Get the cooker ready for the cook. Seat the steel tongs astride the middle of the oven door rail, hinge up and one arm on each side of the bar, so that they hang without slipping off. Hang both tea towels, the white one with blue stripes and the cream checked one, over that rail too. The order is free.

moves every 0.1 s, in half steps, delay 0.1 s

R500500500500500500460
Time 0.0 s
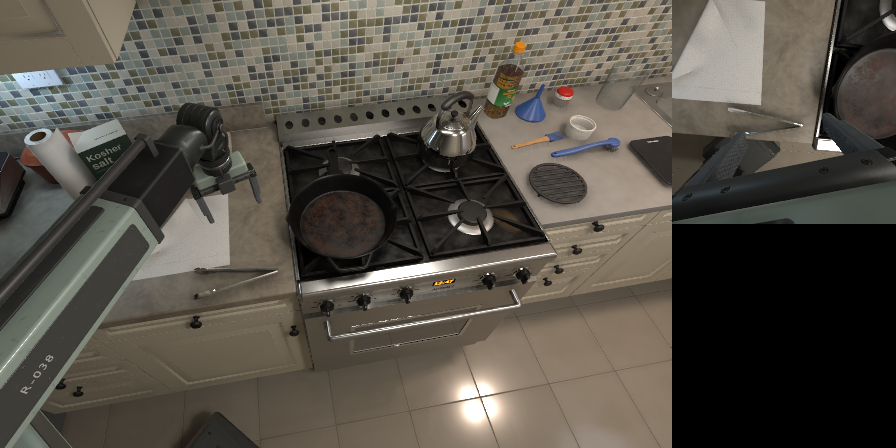C554 R438681394501600503588497547110e429614368

R498500501503498503460
R498498501506494507460
R499498502512488511460
R497494505517482516500
R497490505520480517500
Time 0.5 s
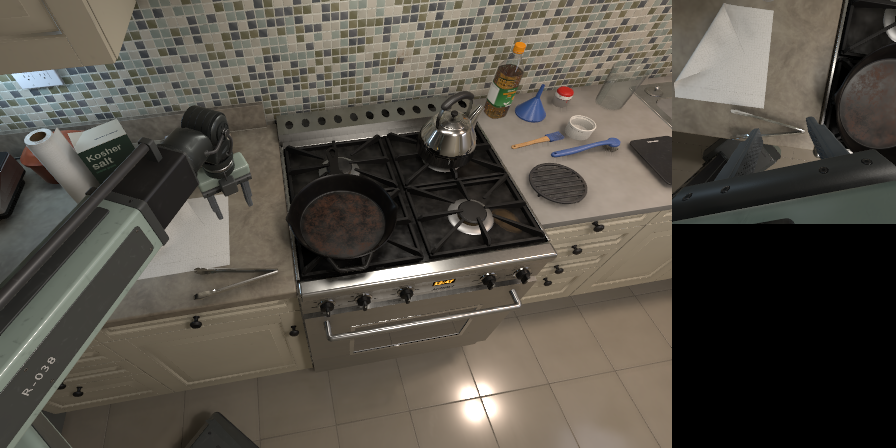C554 R437681394495599509585499552065e431614365

R497486505522478518500
R499484504522476518500
R501482502520474517500
R500480500519472515500
R501480496517470516500
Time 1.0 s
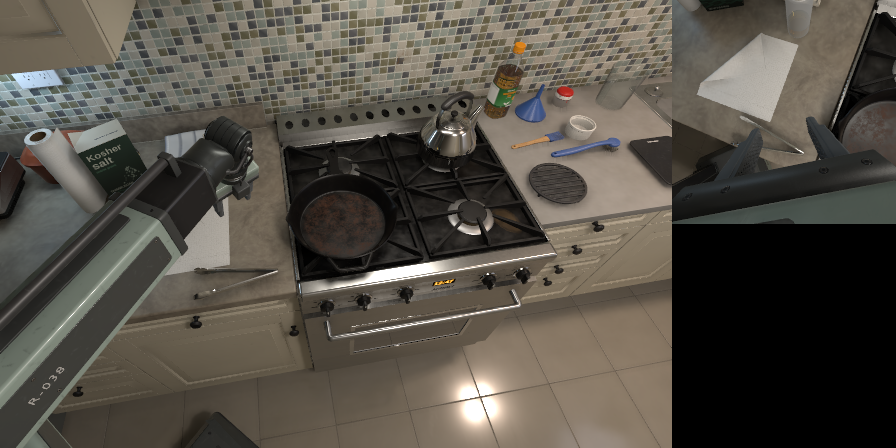C554 R437677395475594525571500570065e441614357

R502478491515468516500
R502478491515468514500
R503478491514468512500
R505478488512466513500
R508478485512466513500
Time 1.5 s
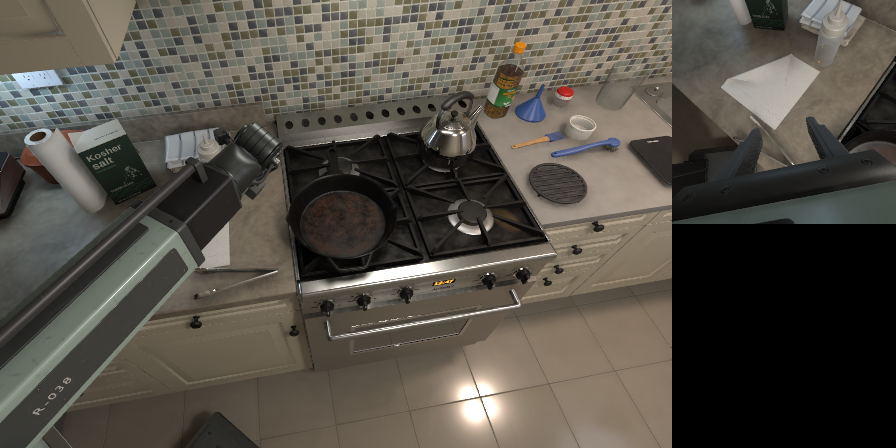C554 R438672393456586527548497588065e453614354

R511480482512466511500
R512482478511466509500
R513482475509464510500
R515482475507464510500
R519482472507466510500
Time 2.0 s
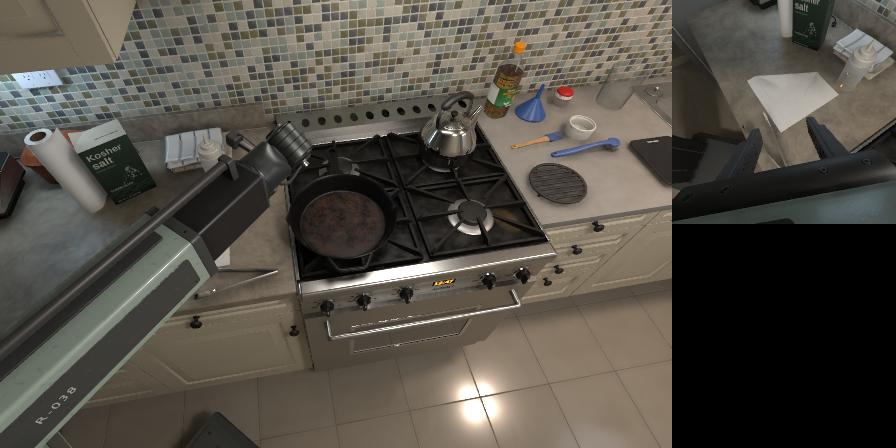C554 R441667387440578519518491598065e465614354

R519484472507468510500
R516484476507472508500
R513488481504478507500
R511492486504486505500
R506494492503492503500
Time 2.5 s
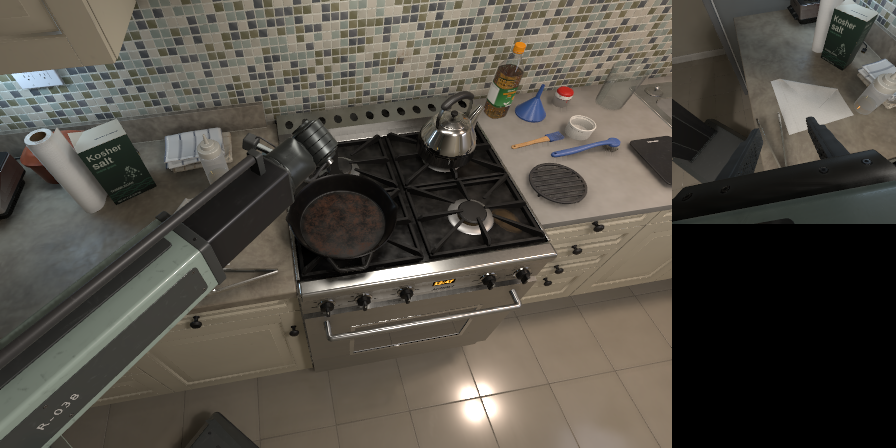C554 R445663381431573507494485599065e475614357

hold
hold
hold
R500502500
R500510500e499510502
R500520500e501520502
